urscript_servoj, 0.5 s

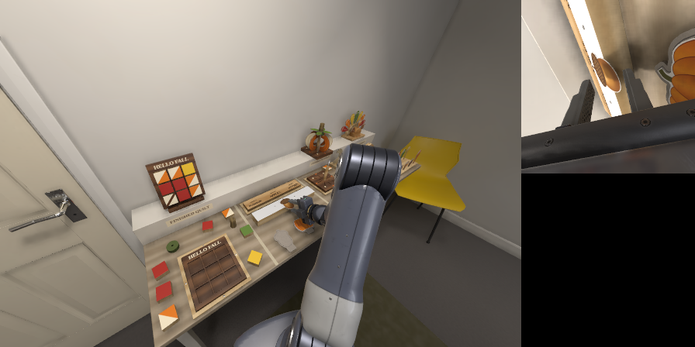R joints 38 42 107 103 47 -55, 536 -167 54, 83 27 -50, -47 -16 -87, 39. Torso joints 419. Base. Camera 25 129 664, 78 -21 -59, -26 -96 0
servoj([0.6622, 0.7328, 1.8665, 1.7918, 0.8278, -0.9557])
rq_move(165)
set_torso([0.419])
set_base([0.000, 0.000, 0.0000])

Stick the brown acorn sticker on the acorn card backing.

servoj([0.6415, 0.7520, 1.8490, 1.8131, 0.8174, -0.9609])
rq_move(194)
